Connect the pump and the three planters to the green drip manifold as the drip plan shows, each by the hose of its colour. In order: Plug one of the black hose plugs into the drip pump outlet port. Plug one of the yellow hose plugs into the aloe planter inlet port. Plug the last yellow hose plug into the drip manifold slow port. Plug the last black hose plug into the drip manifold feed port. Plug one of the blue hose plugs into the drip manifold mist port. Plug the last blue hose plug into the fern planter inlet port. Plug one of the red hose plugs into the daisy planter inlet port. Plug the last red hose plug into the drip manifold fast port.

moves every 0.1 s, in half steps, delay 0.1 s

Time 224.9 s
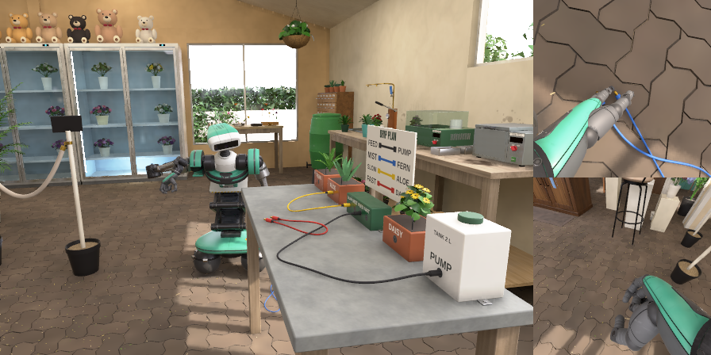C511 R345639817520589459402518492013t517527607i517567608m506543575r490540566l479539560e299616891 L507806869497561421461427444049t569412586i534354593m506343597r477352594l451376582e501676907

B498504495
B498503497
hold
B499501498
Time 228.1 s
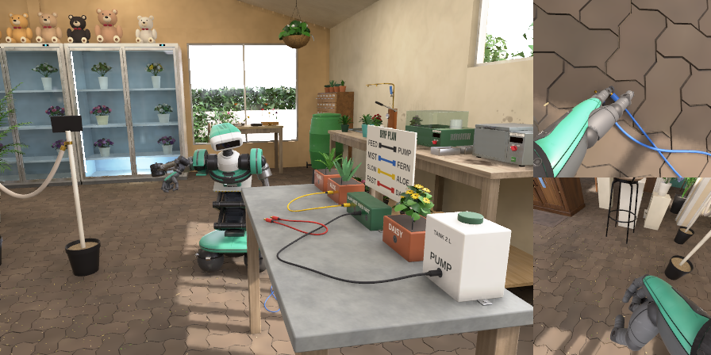C511 R345639824518589458402518497013t517527607i517567608m506543575r490540566l479539560e303616901 L507807869485562423452427451048t569412586i534354593m506343597r477352593l451376582e502677907

Lm499500501
hold
hold
hold
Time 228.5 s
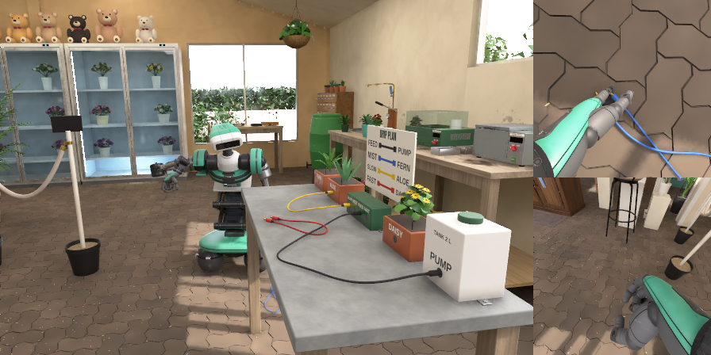C511 R345639825518589458402518497013t517527607i517567608m506543575r490540566l479539560e303616901 L507807869485563424452428450048t569412586i534354593m507344599r477352593l451376582e502677906

Lt499498498i499500500m499500500
Lt495493496i497501502m499501501r501500500
Lt496491492i494502503m498500500r502501501l503500500
Lt491488491i494502503m497502502r504501502l506501502
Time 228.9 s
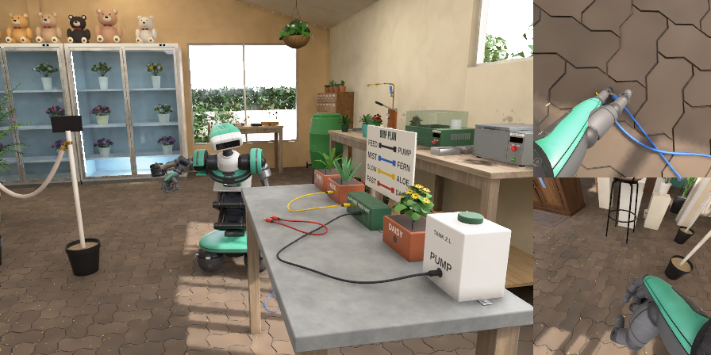C511 R345639825518589458402518497013t517527607i517567608m506543575r490540566l479539560e303616901 L507807869486564425452429449039t565404580i529356596m508345601r479353594l453377583e501677906

Lt492492494m497501501r504503503l507501502
Lt491494497l506500502
Lt495497499
Lm495501501r501501501
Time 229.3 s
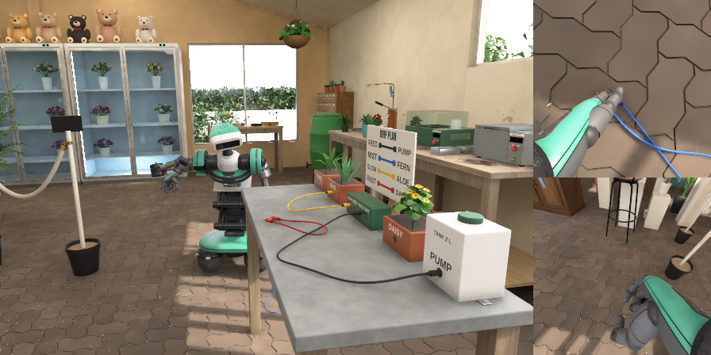C511 R345639825518589458402518497013t517527607i517567608m506543575r490540566l479539560e303616901 L506808869486565425452430448031t556397575i527356597m508345600r482355597l460376585e501678906

Lt499499499r502501502l500500499
Lt502500499m494502502l500499498
Lt501500500m493503504r501500501l500501500
Lm493504505r501500500l500501501
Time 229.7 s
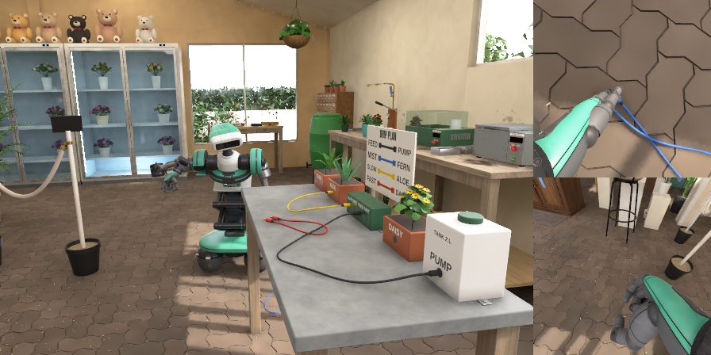C511 R345639825518589458402518497013t517527607i517567608m506543575r490540566l479539560e303616901 L506808869486565425452430448032t557396574i527356597m508344598r482356598l460377584e500678905

L508486503t499500500m492505506r501499499
L518468507m491504505r501500500
L533450506492502506500m491505505r501499499
L563450499490506507500
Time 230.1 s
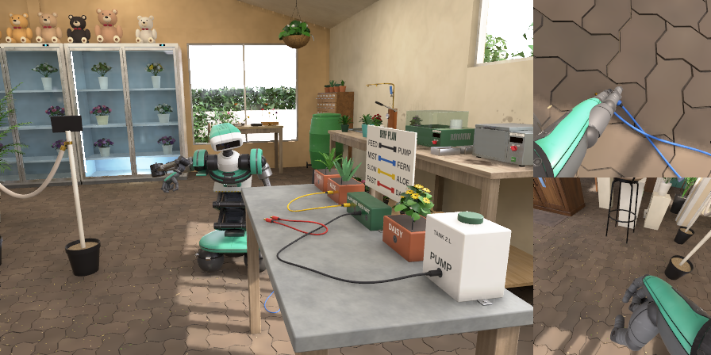C511 R345639824518589458402518497013t517527607i517567608m506543575r490540566l479539560e303616901 L510804870485565425452429448030t556396574i527356597m504346602r480356599l460377585e513674907

L577466491492514506500m495504503r504498498
L563486495496516506500r505498498
L530500500500514504500r506498497
L491516508m496500500
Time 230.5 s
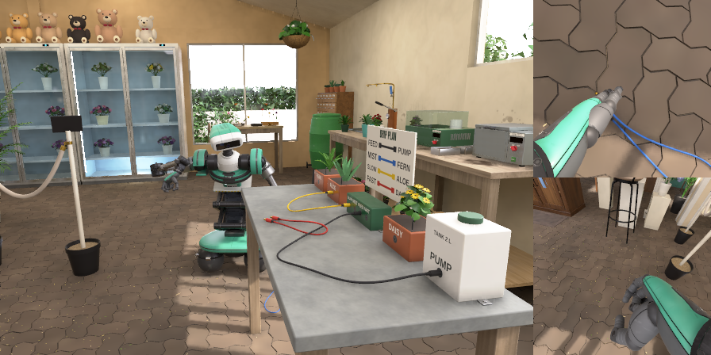C511 R345639824518589458402518497013t517527607i517567608m506543575r490540566l479539560e303616901 L521800869475562426450426455028t556396574i527356597m503350605r481355597l460378585e520670909

L467524510
L472526506m496499499r506500500
L489522505500500500500m496499499
L498514505
